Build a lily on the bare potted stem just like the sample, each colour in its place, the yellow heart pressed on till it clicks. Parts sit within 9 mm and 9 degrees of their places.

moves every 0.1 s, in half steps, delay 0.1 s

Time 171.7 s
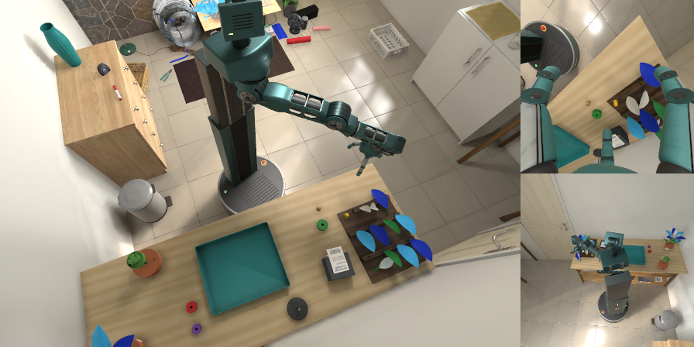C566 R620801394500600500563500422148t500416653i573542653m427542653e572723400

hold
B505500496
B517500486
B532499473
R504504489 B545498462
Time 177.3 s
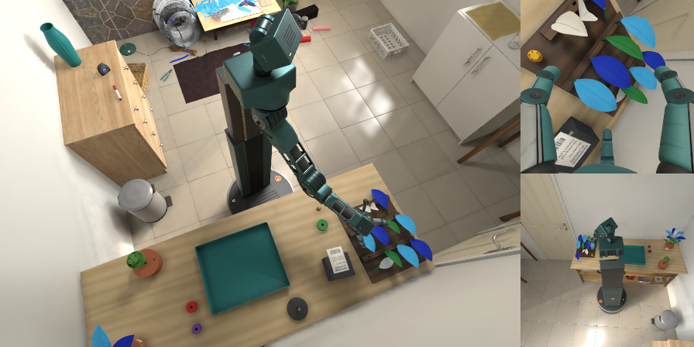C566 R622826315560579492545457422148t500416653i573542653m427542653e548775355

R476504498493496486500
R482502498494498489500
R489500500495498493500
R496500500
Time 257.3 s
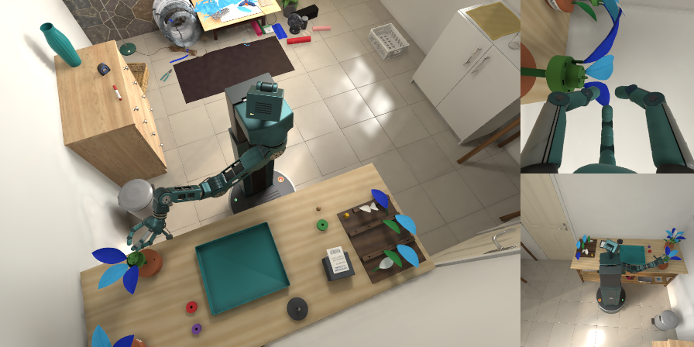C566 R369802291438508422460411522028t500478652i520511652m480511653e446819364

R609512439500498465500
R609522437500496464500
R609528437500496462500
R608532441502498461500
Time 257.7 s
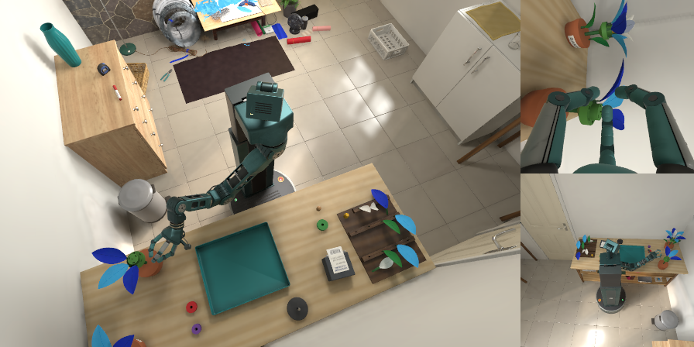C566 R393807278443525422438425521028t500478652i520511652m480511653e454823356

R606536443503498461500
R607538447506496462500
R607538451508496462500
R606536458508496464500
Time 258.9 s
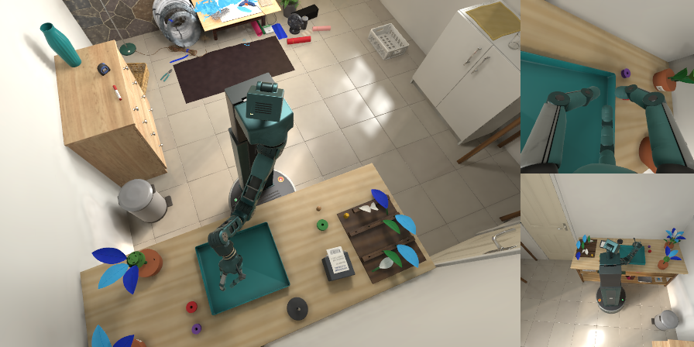C566 R467829255483572433402480504028t500478652i520511652m480511653e481828339

R624516491517492483500
R625512497518492485500
R624510501518492487500
R625508505516492489500
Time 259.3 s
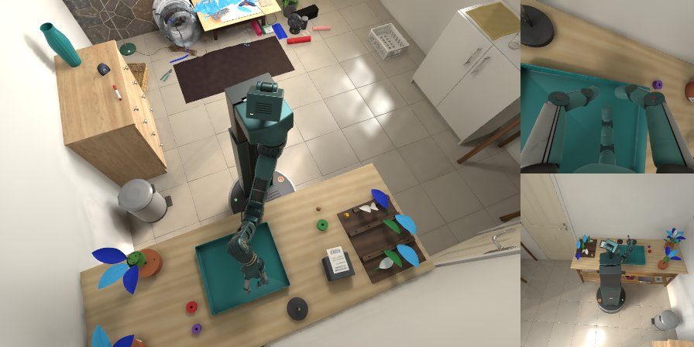C566 R494832254495582442400491497028t500478652i520511652m480511653e493828334

R625506509516490489500
R624504513517490491500
R623500518515490493500
R621500522515490493500
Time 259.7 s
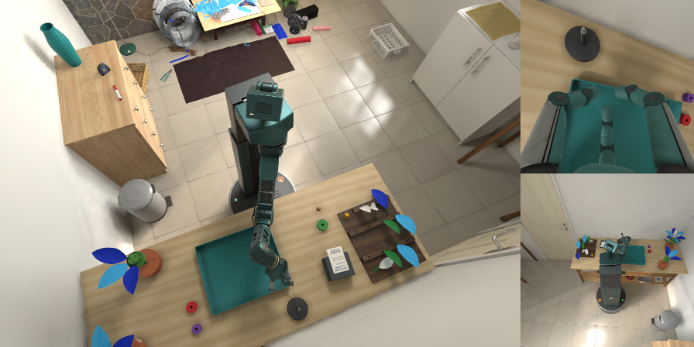C566 R521833257503588453401498490028t500478652i520511652m480511653e505827331

R622498528513490496500
R621496532513490496500
R618494537512490498500
R615494541512490498500
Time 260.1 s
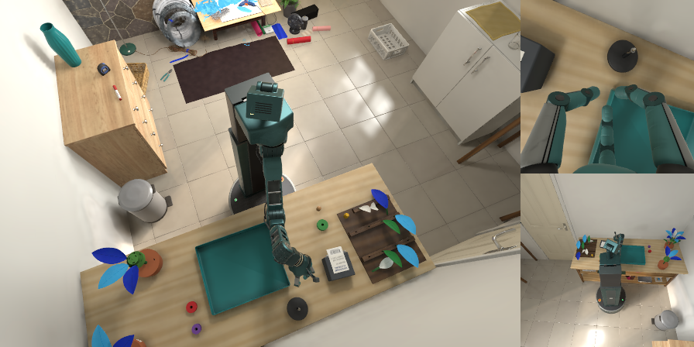C566 R547833265508592462402502483028t500478652i520511652m480511653e519825330

R613494546512490498500
R612494550510490498500
R611492556510488498500
R610492562510488498500
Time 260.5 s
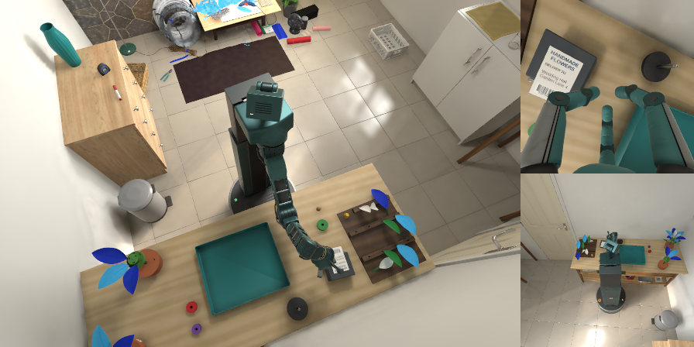C566 R572831276512595471403504475028t500478652i520511652m480511653e532824332

R607492567512490500500
R602494572512490500500
R598494577510490500500
R595494581510492500500
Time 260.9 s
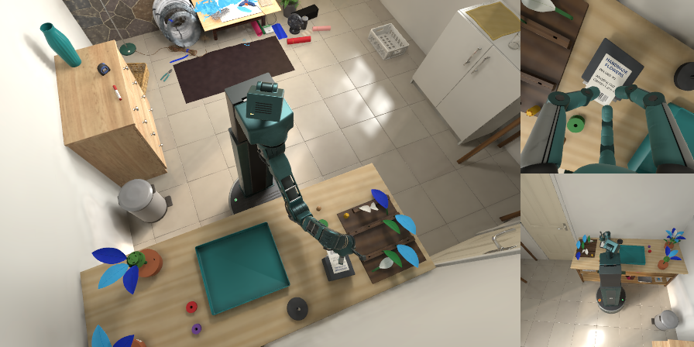C566 R594830291513597479405506468028t500478652i520511652m480511653e546822337

R592494586510492500500
R588494588512490498500
R586496591512490498500
R583498593512492498500
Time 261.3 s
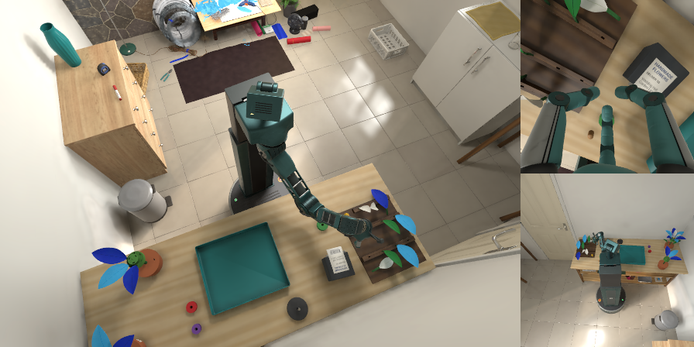C566 R614829311514598488408509463028t500478652i520511652m480511653e558821345

R579500596512494498500
R577502596514494498500
R573506593514494498500
R567512584513496496500
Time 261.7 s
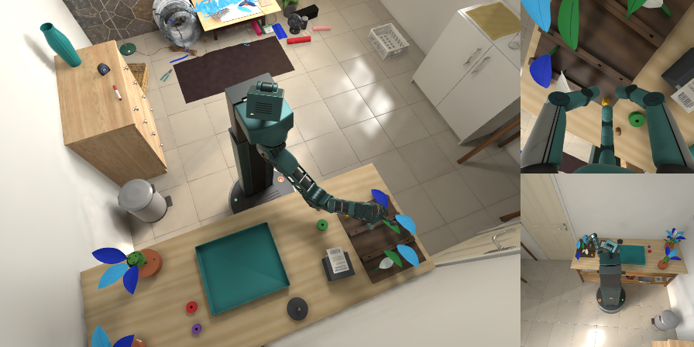C566 R630830332515599498409513460028t500478652i520511652m480511653e567820354

R559518573513498496500
R552522564511500496500
R541528552510500496500
R528536534
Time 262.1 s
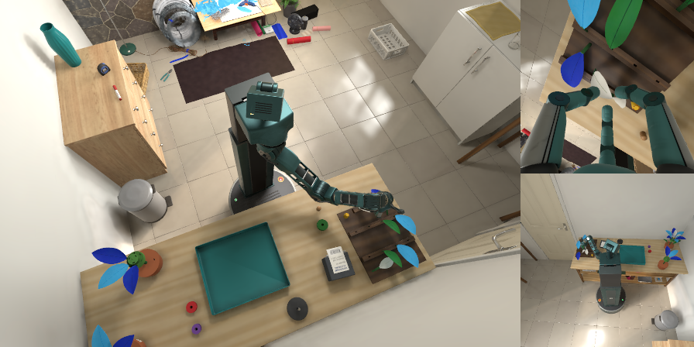C566 R642834346517598507410519461028t500478652i520511652m480511653e571821361

R515532518504500497500
R505518507
hold
R500498500
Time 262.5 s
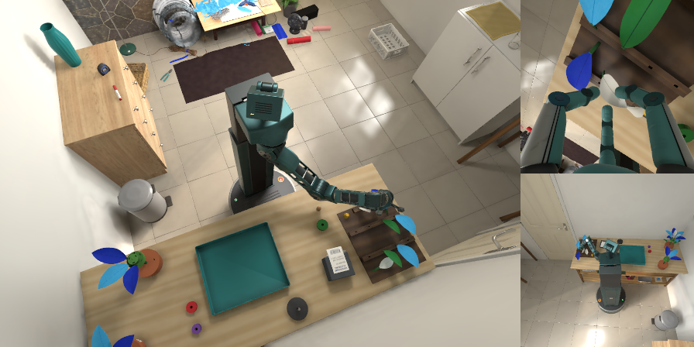C566 R644839349518598508410520461028t500478652i520511652m480511653e570823363

hold
hold
R502514500
R504524501
R502520502
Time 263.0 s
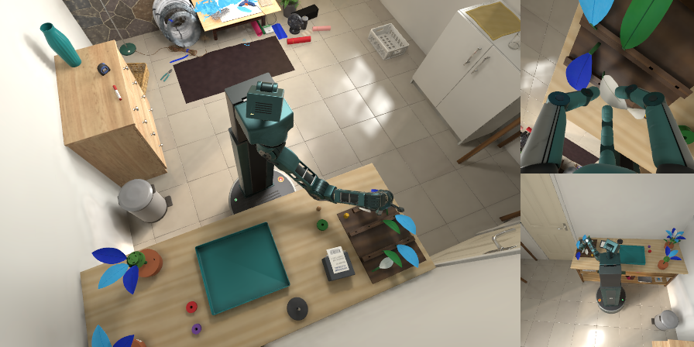C566 R644841349519598508410520461028t500478652i519511652m481511652e569824364

hold
hold
hold
Ri501501501
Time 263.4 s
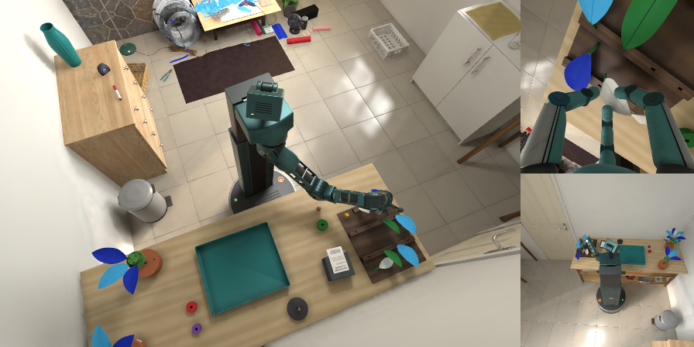C566 R645842349518598508410520461027t500478652i519511652m481511652e569824364

Rt500497500i504502501m497502500
R496504499498498498500t500491500i510506501m491505500
R492510499495498497500t500486500i517510500m484509500
R494518499t500488500i518510500m482510500
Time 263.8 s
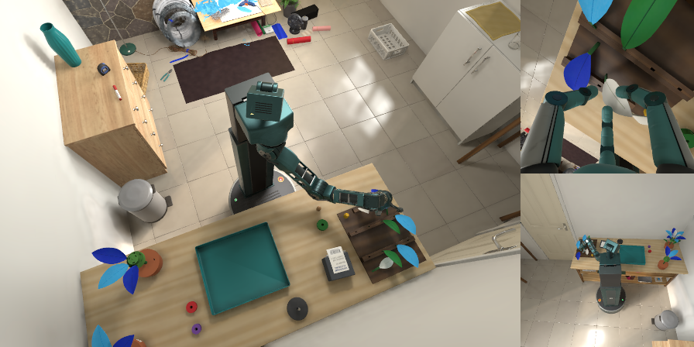C566 R644842349520598507411521460038t500470652i523513651m478513651e568826364

R498530498i518511501m481511501
R502540500i513508501m486508502
R508534501i500500501m500500501
R507530503i494497500m505497501
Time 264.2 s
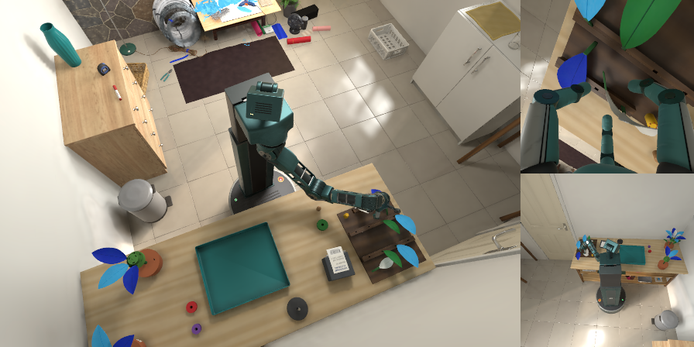C566 R645849349520598507411521460068t500463652i539523652m461522652e567828366

R505524503m506496500
R502516502
R502510500i498499500
hold
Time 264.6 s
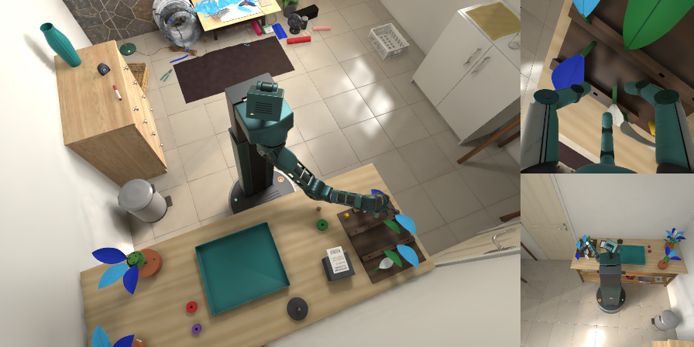C566 R645853349520598507411521460059t500463652i533519652m467519652e566829366

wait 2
Rt500505500i496498500m504498500
R500500500
Rt500505500i496498500m504498500
Rt500505500i496498500m504498500
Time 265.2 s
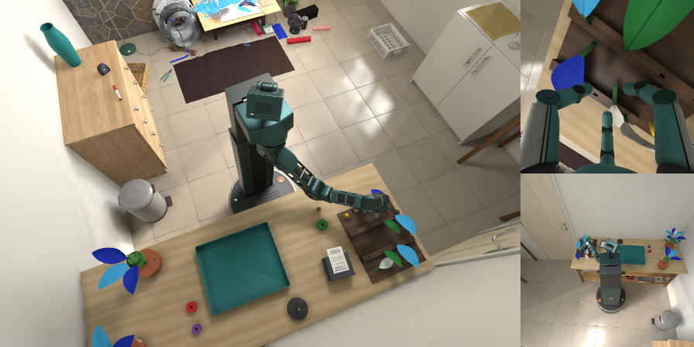C566 R645853349520598507411521460051t500467652i530517652m470517652e566829366

Rt500505500i496498500m504498500
Rt500505500i496498500m504498500
Rt500505500i496498500m504498500
Rt500505500i496498500m504498500
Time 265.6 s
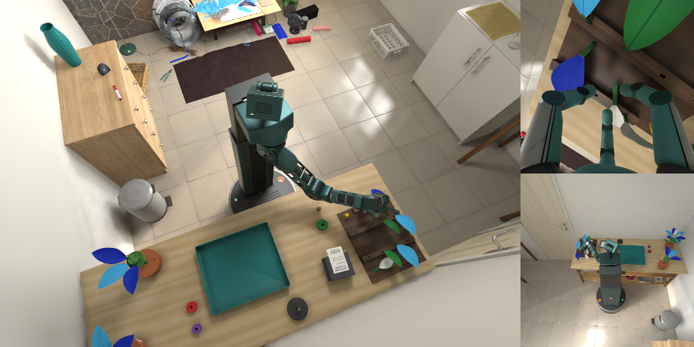C566 R645853349520598507411521460041t500473652i526515652m474515652e566829366

Rt500505500i496498500m504498500
Rt500505500i496498500m504498500
Rt500505500i496498500m504498500
Rt500505500i496498500m504498500
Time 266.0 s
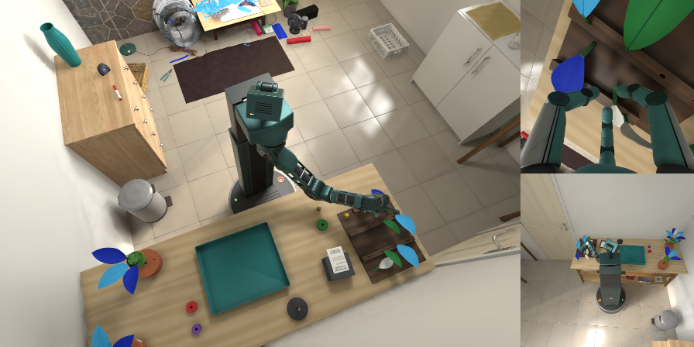C566 R645853349520598507411521460030t500479652i521512652m478512652e566829366

Rt500505500i496498500m504498500
Rt500505500i496498500m504498500
Rt500505500i496498500m504498500
Rt500505500i496498500m504498500
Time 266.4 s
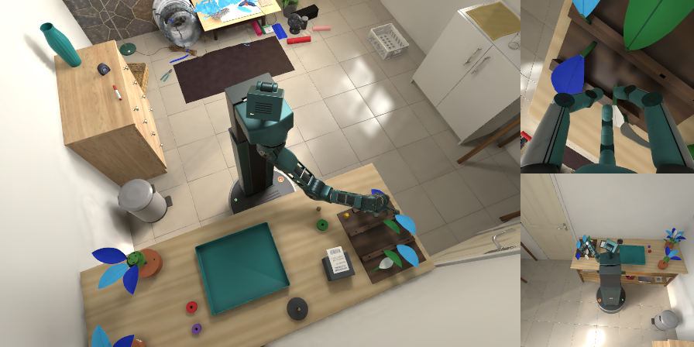C566 R645853349520598507411521460020t500485652i517510652m483510652e566829366

Rt500505500i496498500m504498500
Rt500505500i496497500m504498500
Rt500505500i496497500m504498500
Rt500505500i495497500m504498500
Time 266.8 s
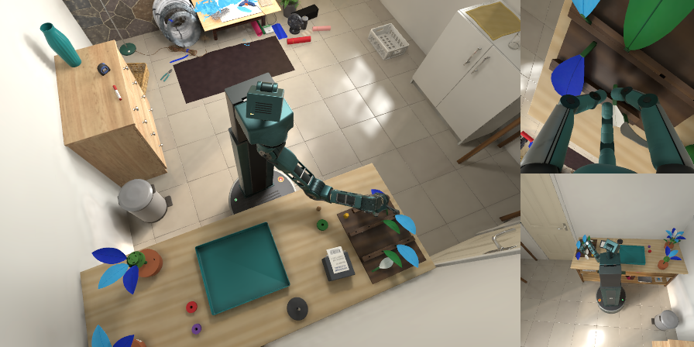C566 R645853349520598507411521460009t500491653i513507653m487508652e566829366

Ri495497500m504497500
Ri495497500m504497500
R500496500i495497500m505497500
R500488500i495497499m505497499
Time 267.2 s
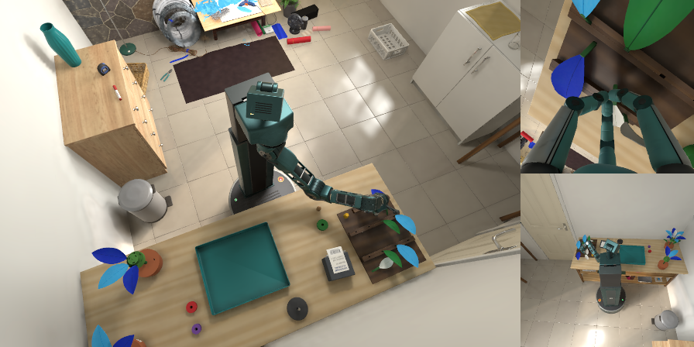C566 R645853349520598507411521460002t500494653i509505654m491505653e566829366

R500478500t500503499i496498498m503499499
R500470500t500506498i493496496m506497497
R500466500t500506497
R500466500
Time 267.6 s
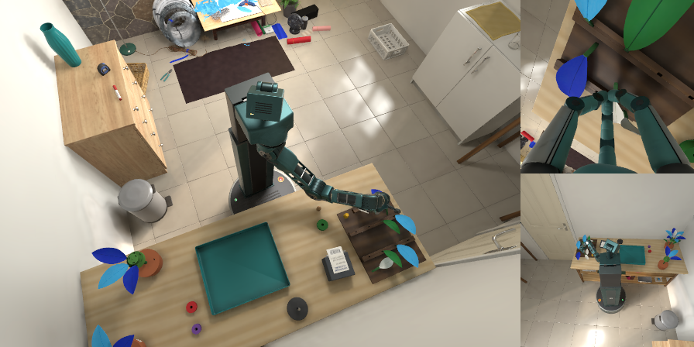C566 R645848349520598507411521460000t500494654i508504654m492505653e568827365

R500472500
hold
Rt500505497
Rm505497497
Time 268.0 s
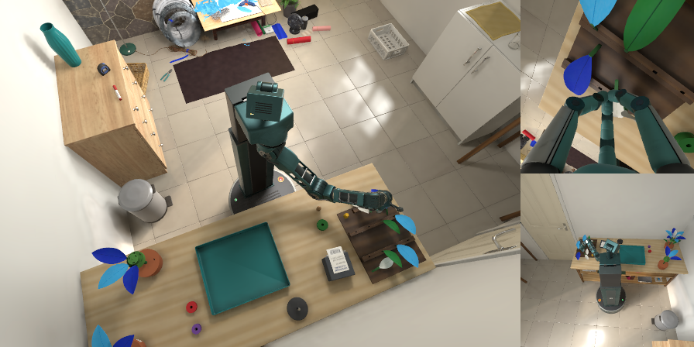C566 R645844349520598507411521460000t500494653i508504654m492505653e569826365

Rt500504498
R502498514493500497500t500502498i496498497m503498497
R509496539485498492500t500494499i504502498m496502498
R511490565474494488500t500486499i512507499m489507499
R508482584465492484500t500482500i514508500m487508500
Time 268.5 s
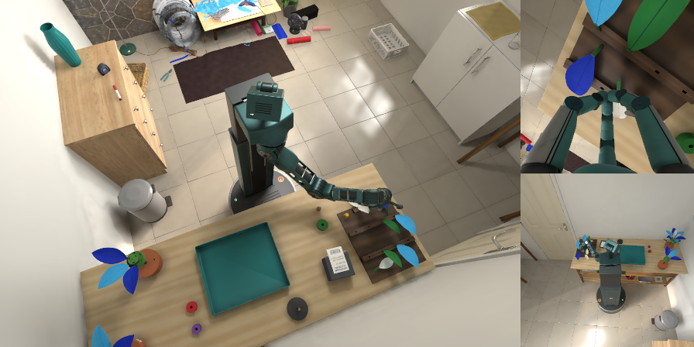C566 R647843354523597499412521457003t500491652i509505652m491505652e568829372

R508480594460492478500
R509480602457490475500
R511482598455488475500t500498500
R512484585458488479500t500501500i500500499
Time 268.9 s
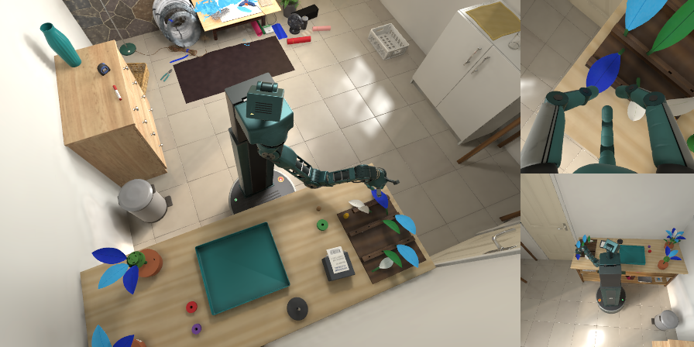C566 R649839374540588473419520445033t500475652i521512653m479512652e564838390

R514488571462488482500t500501500i499500500
R512490559467490485500
R506488550474492488500
R503488540478492490500
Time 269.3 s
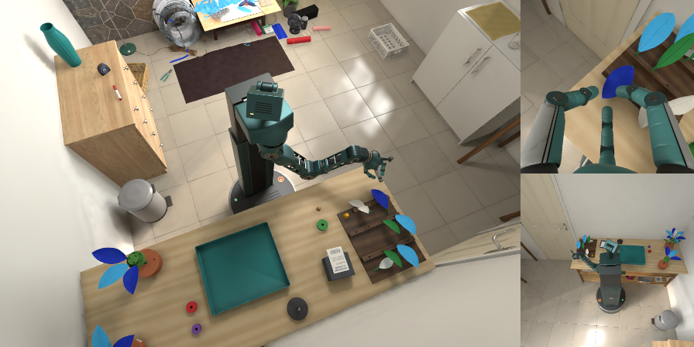C566 R652835388553572455426513434032t500476652i521512653m479512652e560841400

R500490526485494492500
R500496512
hold
hold
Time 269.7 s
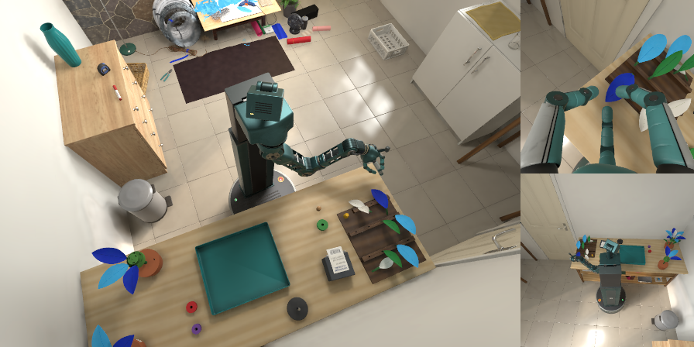C566 R652833393557565450429510431032t500476652i521512653m479512652e558842403

hold
R499498484488494502500t500503500i497498500m502499500
R501496467474486504500t500505500i496498500m504498500
R502494455465480508500
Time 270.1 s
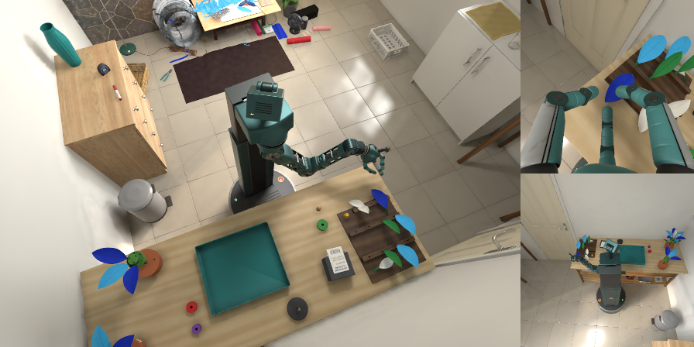C566 R652833391558563448431505428030t500477652i520511653m479512652e558843402

R503492449457476509500t500501500i498499499m501499500
R505488448453472510500t500504498i493496497m505497498
R507488448451468510500t500501500i499500500m501499500
R508486454451464510500
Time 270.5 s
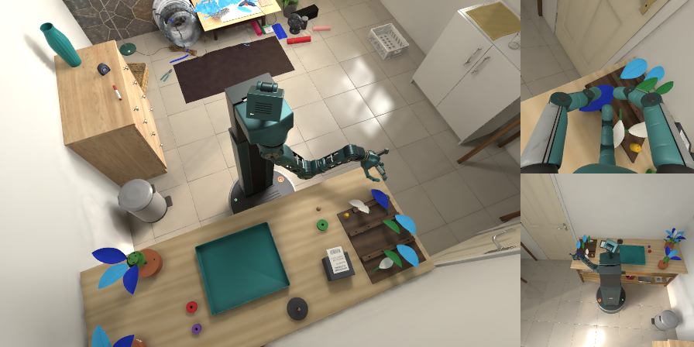C566 R654831380565549442446476419020t500482652i515509651m483510652e558843397

R507488460451462510500t500499501
R506490466453462510500
R507490470455460508500
R506490475454458506500
